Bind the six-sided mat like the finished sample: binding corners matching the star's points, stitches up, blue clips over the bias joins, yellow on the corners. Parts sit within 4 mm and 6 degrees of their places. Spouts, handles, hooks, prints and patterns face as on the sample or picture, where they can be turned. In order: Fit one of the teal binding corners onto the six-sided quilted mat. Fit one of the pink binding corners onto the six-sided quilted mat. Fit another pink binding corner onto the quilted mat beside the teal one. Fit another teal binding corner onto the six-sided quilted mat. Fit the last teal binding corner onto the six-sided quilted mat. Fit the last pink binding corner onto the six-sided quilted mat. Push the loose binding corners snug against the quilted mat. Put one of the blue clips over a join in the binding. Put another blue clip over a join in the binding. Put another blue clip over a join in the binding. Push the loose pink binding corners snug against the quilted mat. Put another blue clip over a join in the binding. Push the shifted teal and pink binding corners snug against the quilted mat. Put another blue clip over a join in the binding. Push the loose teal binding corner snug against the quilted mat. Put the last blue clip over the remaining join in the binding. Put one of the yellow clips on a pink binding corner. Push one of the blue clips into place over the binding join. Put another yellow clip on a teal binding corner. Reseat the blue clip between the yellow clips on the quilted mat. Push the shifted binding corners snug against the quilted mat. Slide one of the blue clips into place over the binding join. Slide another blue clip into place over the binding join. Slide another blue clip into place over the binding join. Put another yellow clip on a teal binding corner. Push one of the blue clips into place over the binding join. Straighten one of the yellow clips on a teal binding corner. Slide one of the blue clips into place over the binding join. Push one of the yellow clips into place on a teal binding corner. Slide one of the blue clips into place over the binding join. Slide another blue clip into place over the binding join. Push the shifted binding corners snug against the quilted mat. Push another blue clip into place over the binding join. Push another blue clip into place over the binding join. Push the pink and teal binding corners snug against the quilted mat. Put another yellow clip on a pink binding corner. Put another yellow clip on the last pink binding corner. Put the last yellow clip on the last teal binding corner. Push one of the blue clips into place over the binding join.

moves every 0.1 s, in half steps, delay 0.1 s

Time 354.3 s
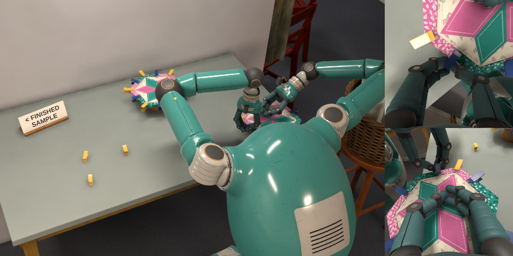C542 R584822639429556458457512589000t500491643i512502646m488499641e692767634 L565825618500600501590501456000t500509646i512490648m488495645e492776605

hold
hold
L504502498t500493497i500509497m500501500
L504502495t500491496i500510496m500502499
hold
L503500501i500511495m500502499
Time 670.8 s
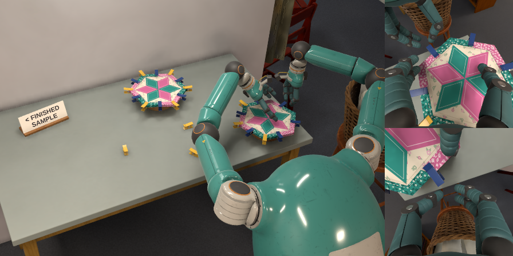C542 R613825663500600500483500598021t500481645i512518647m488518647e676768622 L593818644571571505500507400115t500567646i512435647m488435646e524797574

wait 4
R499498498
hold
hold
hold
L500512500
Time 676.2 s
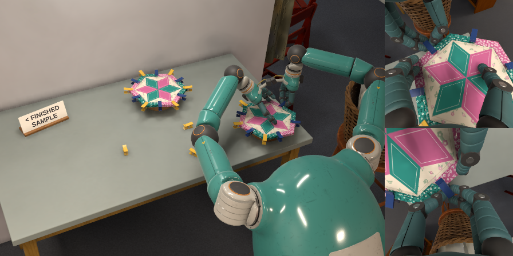C542 R608825658499600501483498599000t500491646i512510647m488506645e675768622 L593822643571570504500506400115t500566645i512435647m488434647e524798573

hold
hold
hold
hold
Lt500499501m500506501
hold
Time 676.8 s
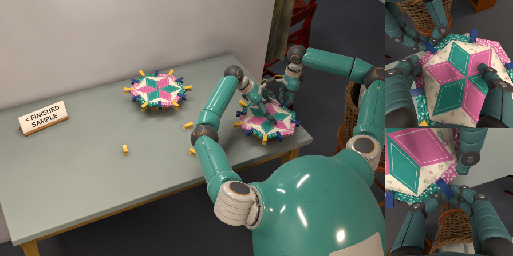C542 R608825658499600501483498599000t500491646i512510647m488506645e675768622 L593822643571570505501506400115t500567645i512435647m488434647e524799573

R502502504t500505498i500494498m500499500
R505502509t500506498m500498500
R508502511 Lt500498501
R509502513t500505498m500499500
R507500510t500504499i500494498
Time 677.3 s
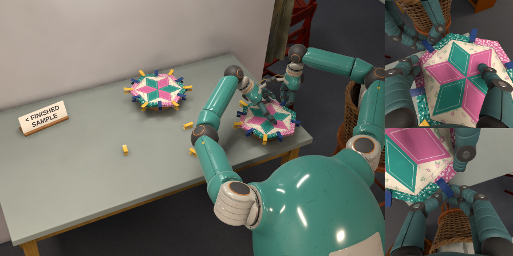C542 R609825659499600501483498599000t500491646i512510647m488504645e675768622 L593822643571570504500506400114t500566646i512435647m488435647e524798574

Rt500504498
Rt500505498 Lm500505501
R501502502t500507497i500493497m500499499
Rt500505498i500495498m500501500
Lt500498500
Rm500500501 Lm500504501
hold
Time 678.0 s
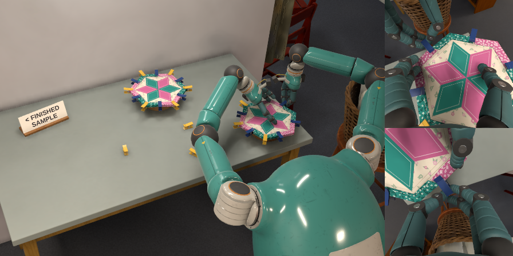C542 R610825660499600502483498599000t500492646i512509647m488505645e675768622 L593822643571570504500506400114t500566645i512435647m488435646e524798574

hold
Ri500494497m500499499
Rt500506498i500493497
Lt500498501
hold
Rm500499500
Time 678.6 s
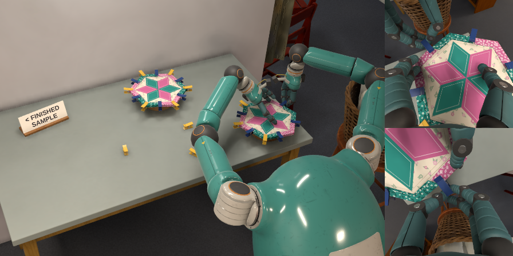C542 R610825660499600501483498599000t500492646i512509647m488504645e675768622 L593822643571570504500506400114t500566645i512435647m488435646e524798574

hold
Rt500506497i500492497
Lt500498501
hold
hold
R496500497
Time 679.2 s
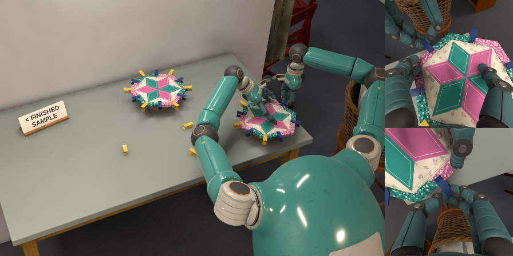C542 R610825660499600502483498599000t500492645i512509647m488503645e675768622 L593822643571570504500506400114t500566645i512435647m488435646e524798574

R492500493 Lt500498501m500504502
R487500489500500500500
R484500488t500507497i500490496m500498499
R489502492
Lm500504501
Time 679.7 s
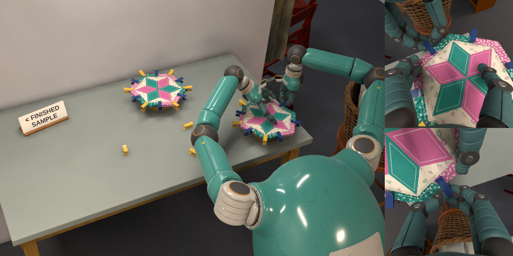C542 R608825658499600502483498599000t500493645i512510647m488503645e675768622 L593822643571570505500506400115t500567646i512435647m488435647e524798573

Rt500508496i500491496m500498499
hold
Lt500497501
Lm500503500
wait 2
L499528503499500503500
L499530503496500505500
hold
R496500500
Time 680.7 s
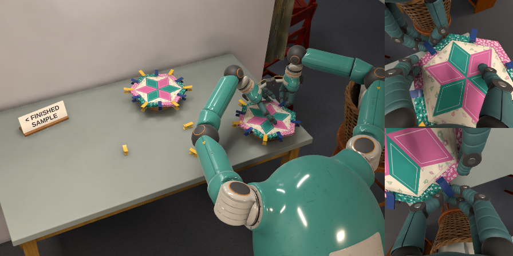C542 R608825658499600502483498599000t500494645i512511647m488503645e675768622 L593822643571570504500505400115t500567646i512435647m488435646e525798574

Lt500496501
hold
Lm500504502
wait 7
Lt500495501m500504502
hold
hold
R497500506498498501500t500509496i500488496m500497499
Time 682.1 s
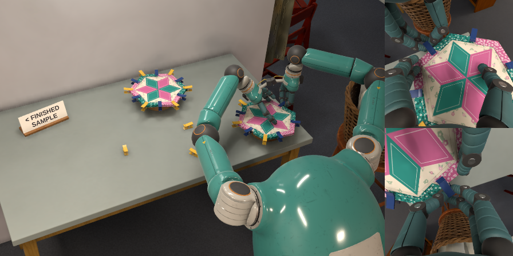C542 R608825658499600502483498599000t500494645i512511647m488503645e675768622 L593822643571571504500506400115t500567645i512435647m488435647e524798574

R499500512498496501500t500512494i500486494m500494497
R500500516500496500500
R500500516500496500500
R501500518500494500500
R502500520
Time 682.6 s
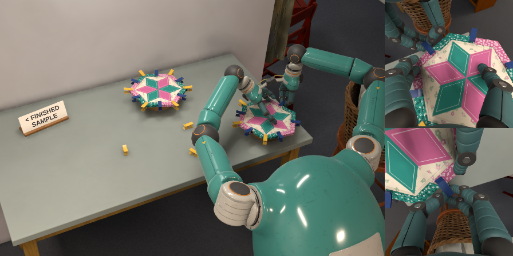C542 R608825659499600502480498598000t500493645i512509647m488501644e674768622 L593822643571570504501505400115t500566645i512435647m488433647e524798574

Lm500507502
R500500509499500498500 Lm500509502
hold
Lm500510502
Lm500511502
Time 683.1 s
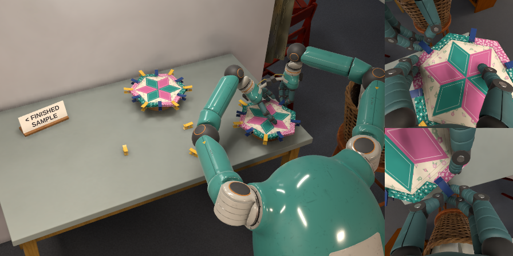C542 R608825661499600501478498597000t500493645i512509647m488501644e673768623 L593822644571570504501505400116t500566645i512435647m488431646e525798574

Lm500512502
hold
Lm500513503
Lm500514504
hold
Lm500515504
Lm500516504
hold
Lt500495502m500517504
hold
Lm500518504
hold
Lt500494501m500518503
Lm500518503
Lm500518503
R501500506500504500500t500511494i500488495m500497498 L499530498495502503500t500493501i500504500m500512502
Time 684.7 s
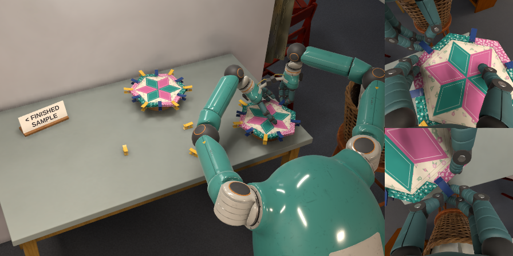C542 R608825661499600502478498597000t500493645i512509647m488501644e673768623 L593822644571570505501506400116t500567645i512435647m488434646e525798574

R501500506500512500500t500510495i500489496m500497499 L500530496486502503500t500495501i500502500m500506501
R501500506500518500500i500490496m500498499 L499530494480502502500t500492502i500504501m500508502
R501500506500514500500t500509496 Lt500490502i500505501m500512503
R501498506500502500500m500498499
R500498504500486500500t500508496i500491496 Li500504501
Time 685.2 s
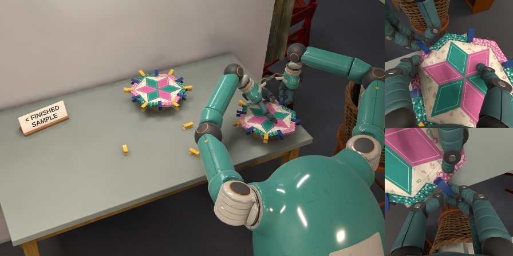C542 R608825661499600502486498599000t500493645i512509647m488502644e674769623 L593822643571570500500500400111t500562646i512440648m488429644e527797574

R500498504500478500500 Lt500493501
R500498504499484498500 Li500502500m500515504
Rt500506497i500492496m500500501
Rt500503499i500494498m500502501 Lt500494501
Rm500502501 Lt500493501i500501500m500516504
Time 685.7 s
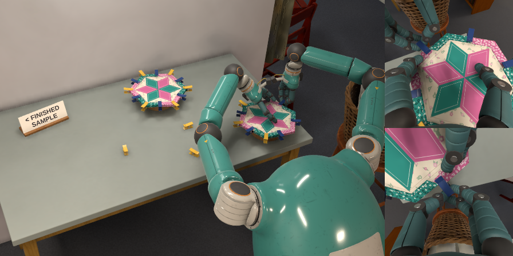C542 R608825661499600502474498597000t500493645i512510647m488502644e673769623 L593822643571570500500501400107t500561646i512443648m488429644e526797574

hold
Li500501500
Ri500495498
Li500501500
R500498504
hold
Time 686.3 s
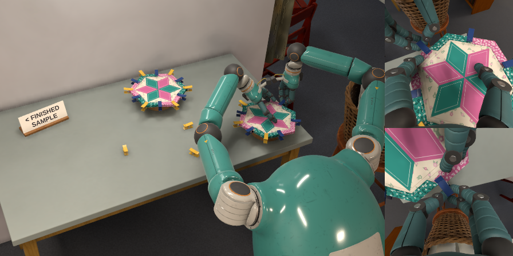C542 R608825661499600501475498597000t500492646i512509648m488504645e673769623 L593822643571570500500501400106t500560647i512445648m488429644e526797574

Lt500494500m500516503
R499500503t500506497i500494497 Lt500503499i500494499m500511503
Rt500507497i500493497m500499499 Lt500504499m500513503
Rm500498499 L498530496t500505499m500514503
Rt500508496i500492496 Lt500505499m500516503
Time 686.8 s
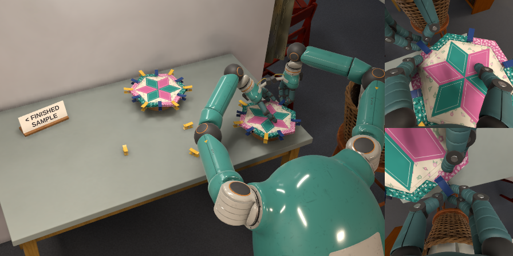C542 R608825661499600501475498597000t500492646i512509648m488503645e673769623 L593822643571570501500501400108t500560646i512440647m488430644e526797574

Rt500509496i500491496m500497499 Lt500505499m500517504
Lt500507499i500498499m500517504
Rm500498499 L498530492t500507499m500518505
L497530490488500504500m500519505
Lt500505499i500499500m500521505
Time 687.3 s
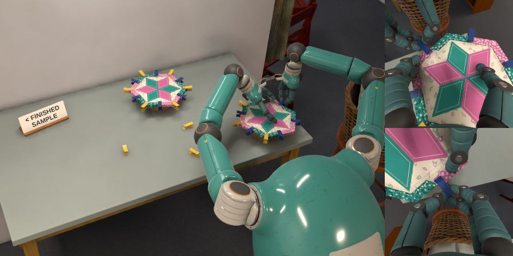C542 R608825661499600501474498597000t500492645i512509647m488502645e673769623 L593822643571570501500501400113t500564645i512438647m488430644e526797574

L498530492m500523505
Lm500525505
Lm500527505
Lt500502500m500528505
Lm500529505
Lm500531505
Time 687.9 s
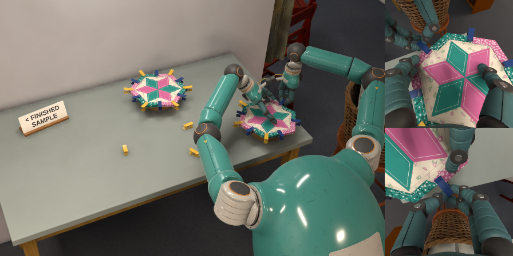C542 R608825661499600501474498597000t500492645i512509647m488502644e673769623 L593822643571570501500501400115t500566645i512437647m488430645e526797574

Lt500501500m500532505
Lm500533505
Lt500501500m500531504
Lt500500499m500530503
Lt500499500m500528502
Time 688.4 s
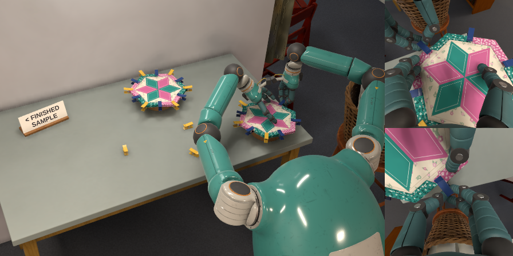C542 R608825661499600501474498597000t500492645i512509647m488502644e673769623 L593821643571570501500501400111t500566645i512437647m488438647e526797574

Lm500522502
hold
Lm500519501
L501534493491500505500t500498501m500518501
L500536491497500506500
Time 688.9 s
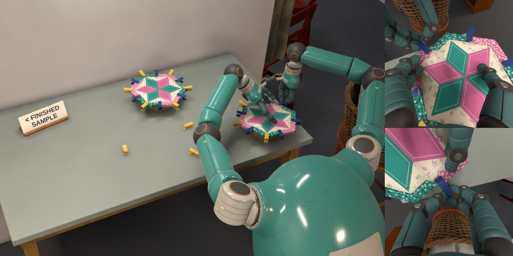C542 R608825662499600502475498597000t500493645i512509648m488502644e673769623 L593822643571570501500502400109t500565645i512437647m488441647e525797574

L500536491t500498501m500517502
Lt500498501m500517502
Lm500517502
Lm500516502
Rt500509496i500490496m500498499 Lt500498500
R500500504500504500500t500513494i500487494m500495498 Lm500516503
R500500509500510500500m500494498 Lm500515503
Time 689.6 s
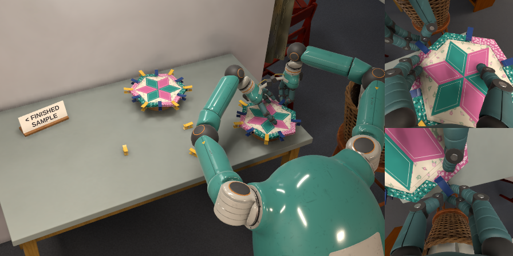C542 R608825662499600502475498597000t500493645i512509648m488502644e673769623 L593822642570571503500504400109t500564646i512437647m488439647e524798574

R500498509500506500500i500486494
R502500508499496498500m500495498
R504500507499492498500 Lm500515503
Rt500513493
Rt500514493
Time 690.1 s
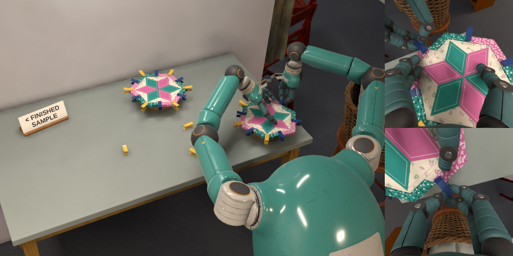C542 R608825663499600502475498597000t500493645i512509648m488501644e673769623 L593822642570571503500504400108t500563645i512437647m488439647e524798574

Lm500514503
Lt500499501
hold
Rt500510496i500488495m500497499 Lt500500501m500513503
Rt500505498i500491496m500501500 Lm500513502
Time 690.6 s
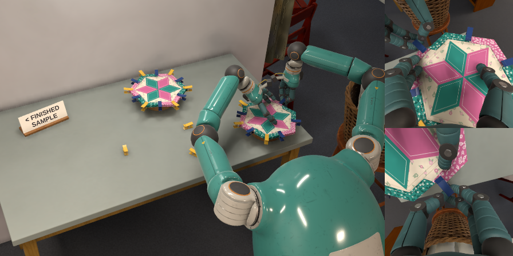C542 R608825663499600502475498597000t500494645i512510648m488501644e673769623 L593822642570571503500504400108t500563646i512437647m488439647e524798574

Lm500512502
hold
hold
R497500499t500505498i500492497 Lt500500499m500511502
R493500495
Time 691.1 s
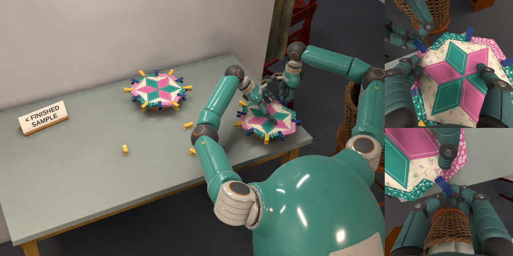C542 R608825663499600502475498597000t500493646i512510648m488503645e673769623 L593822642570571503500504400108t500564646i512437647m488439647e524798574

R493500492 Lm500510502
R494502489t500504498m500500501
R498502488
R498502488e503490496 Lm500509502
R500502491i500492497 Lt500500501
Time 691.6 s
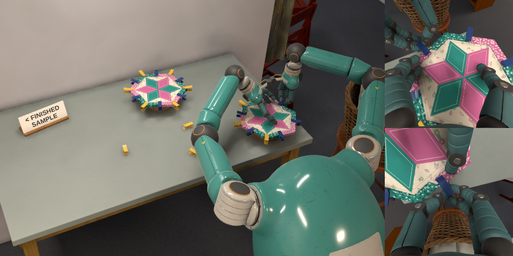C542 R607825660499600502475498597000t500493646i512510648m488503646e674768622 L593822642570571503500504400109t500564645i512437647m488439647e524798574

hold
Lm500509502
Lm500508502
Rm500501500
hold
Rt500504498i500493497 Lm500507502
R498500501t500502499i500497499m500499500 Lt500501500
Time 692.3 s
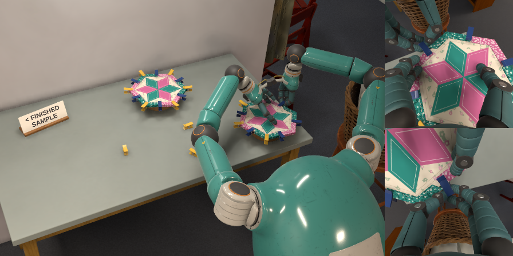C542 R607825659499600502475498597000t500492646i512510648m488503646e674768622 L593822642570571503500504400108t500563646i512437647m488439647e524798574

R496500500t500499500i500501500m500499500
Rt500498500i500502500m500502500
Rt500497500i500503500m500504500 Lm500506502
R500500504t500496500i500504500m500505500
R502500508t500490500i500508499m500511501
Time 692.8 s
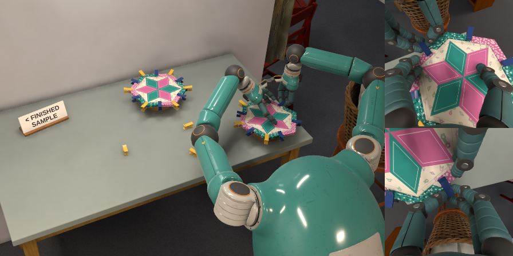C542 R607825658499600502475498597003t500489646i512513648m488506646e673768622 L593822642570571503500504400108t500563646i512437647m488438647e524798574

R504502507t500490500m500512501 Lm500506502
Rt500493500i500504499 Lt500502499
Lm500505502
Rt500500499m500503500
hold
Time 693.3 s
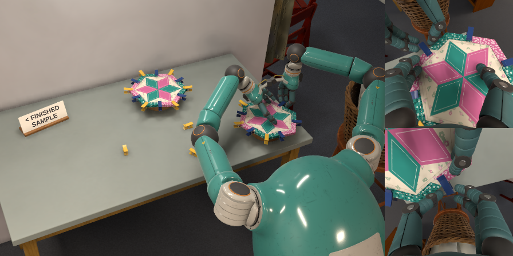C542 R607824659499600502475498597020t500481646i512519647m488517647e674768622 L593822642570571503500504400108t500563645i512437647m488438647e524798574

Lt500503500
R500504504
R500506504 Lm500504501
hold
hold
hold
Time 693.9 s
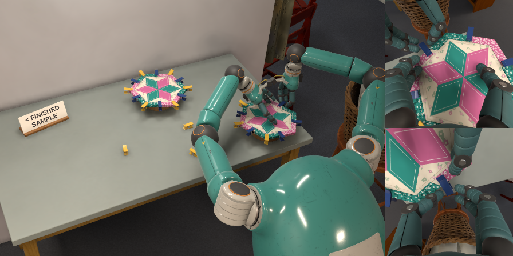C542 R607825659499600502475498597020t500481645i512519647m488518646e674768622 L593822642570571503500504400108t500563646i512437647m488438647e524798574

L499512498t500500501i500501500m500503501
L498490496t500495501i500504501m500504501
L492470489493496504500t500491501i500507501m500507501
L487458480495492503500t500491501i500507501m500507501
L492470481493484508500t500503499i500499499m500497499
L504488491491476514500i500496499m500495499
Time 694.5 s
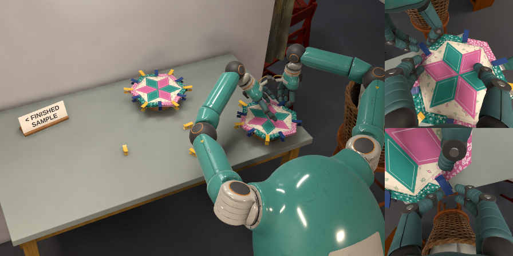C542 R607825659499600502475498597020t500481645i512519647m488518646e674768622 L591816639568573503504499400095t500556647i512443647m488444648e520795573

L512498498492470515500e490480499
R500502500 L512498498492466515500
L508498498496474509500
hold
hold
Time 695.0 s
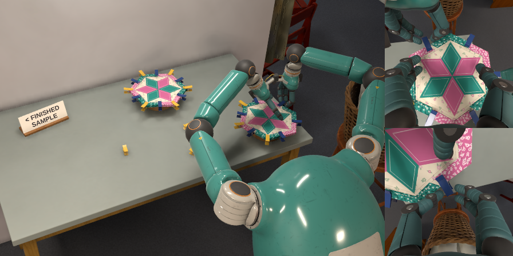C542 R607825659499600502475498597020t500481645i512519647m488518646e674768622 L593815638557581513528496404106t500562646i512439647m488439647e519792573

hold
R500500500 L500500500
L500490500
L500472500
L502468499
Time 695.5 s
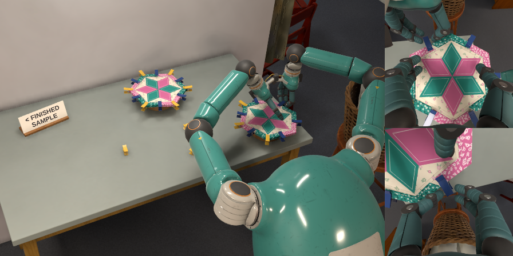C542 R607825659500600502475498597020t500481645i512519647m488518646e674768622 L593814639557581514529496404107t500562646i512439647m488439647e519790573

L502482499
hold
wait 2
L500500500
hold
L500500500499494503500
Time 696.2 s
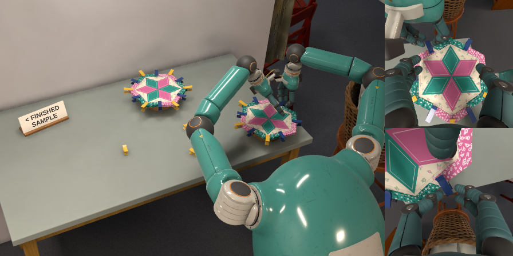C542 R607825659499600502475498597020t500481645i512519647m488518646e674768622 L593810638557581514529496404107t500562646i512439647m488439647e519789573

L504502500500490504500
L509502500499480507500
L512504501499470510500
L514504501498464513500
L514504501500462513500
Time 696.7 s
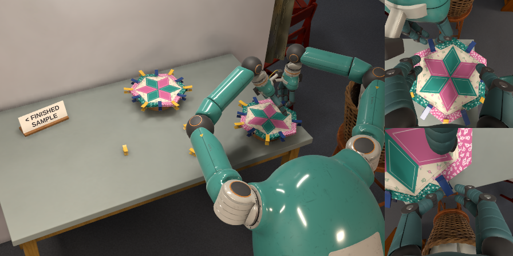C542 R607825659500600502475498597020t500481645i512519647m488518646e674768622 L595811639548585522546497411107t500562646i512439647m488439647e520786573

L516504500502462512500
L516506500503462510500
L516506500504460507500
L516506500506460506500e518480504
L516506500508460507500
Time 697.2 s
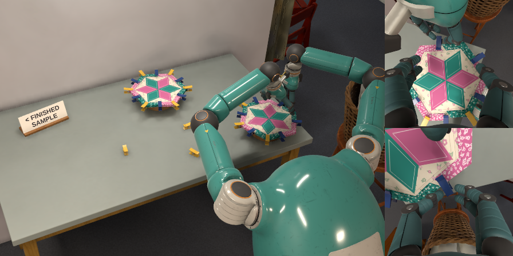C542 R607825659500600502475498597020t500481645i512519647m488518646e674768622 L599812639529588538574504433107t500562646i512439646m488439647e524782574

L516504500510460506500
L516504500511460503500
L516506500512460501500
L516506500514462501500
L516506500514464501500
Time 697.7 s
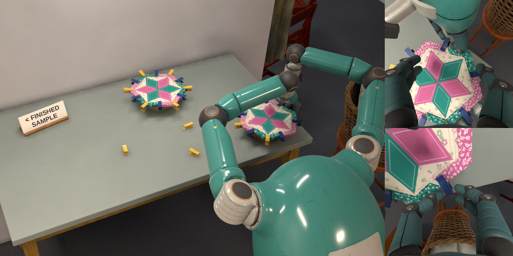C542 R607825659499600502475498597020t500481645i512519647m488518646e674768622 L602813640511584552592512462107t500562646i512439646m488439647e530779575

L512512501513468500500
L510516501511476499500e522502502
L507522501506488499500e512502501
L502522499e503506501
L499516498e498510501
